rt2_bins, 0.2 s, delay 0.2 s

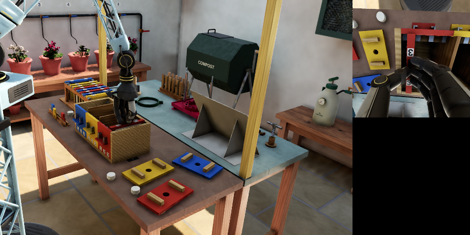R 393 -432 186, -3 -4 -100, 61 79 -5, 0, tips 0 -12 176, 30 7 178, 0 7 178, -30 7 178. Base. Camera -967 -970 832, 90 20 -40, 25 -97 7

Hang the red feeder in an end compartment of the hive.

0 128 128 123 128 128 128 254 128 128 128 128 128 128 128 128 128 128 128 128 128 128 128
